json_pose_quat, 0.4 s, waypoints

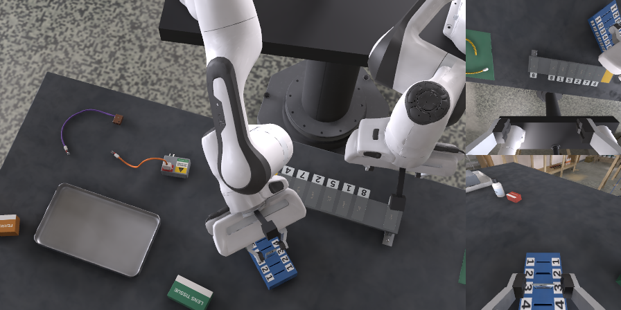R 784 -100 82, 69 51 -52, 60 -80 0, 42. L 641 115 267, 0 0 -100, 0 -100 0, 80. Camera 1197 -73 1573, -38 -9 -92, -16 99 -3
{"right": {"position": [0.784, -0.100, 0.082], "rotation": [0.154, -0.827, -0.274, -0.467], "gripper": 0.042}, "left": {"position": [0.641, 0.115, 0.267], "rotation": [0.000, -1.000, 0.000, 0.000], "gripper": 0.080}}

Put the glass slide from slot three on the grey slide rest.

{"right": {"rotation": [0.154, -0.829, -0.273, -0.463], "gripper": 0.023}}
